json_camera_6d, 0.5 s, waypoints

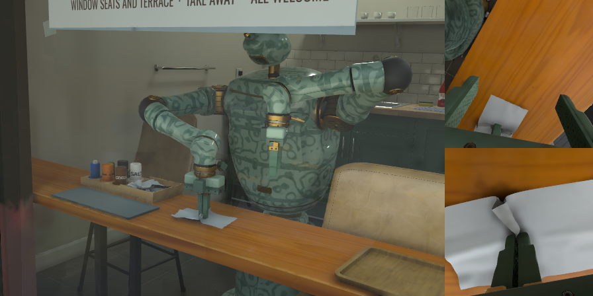R -56 197 1411, -4 98 20, 92 11 -38, 2. L 147 57 1321, -4 98 19, -23 18 -96, 90. Base. Camera 474, 4 -98 -19
{"right": {"position": [-0.056, 0.197, 1.411], "rotation": [0.394, -0.168, 0.904, 0.918, 0.113, -0.379], "gripper": 0.002}, "left": {"position": [0.147, 0.057, 1.321], "rotation": [0.973, 0.080, -0.217, -0.228, 0.179, -0.957], "gripper": 0.090}, "base": [0.000, 0.000, 0.000]}

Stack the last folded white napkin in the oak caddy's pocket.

{"right": {"position": [-0.051, 0.080, 1.389], "rotation": [0.385, -0.170, 0.907, 0.922, 0.111, -0.371], "gripper": 0.000}, "left": {"position": [0.147, 0.057, 1.321], "rotation": [0.973, 0.080, -0.217, -0.228, 0.179, -0.957], "gripper": 0.090}, "base": [0.000, 0.000, 0.000]}
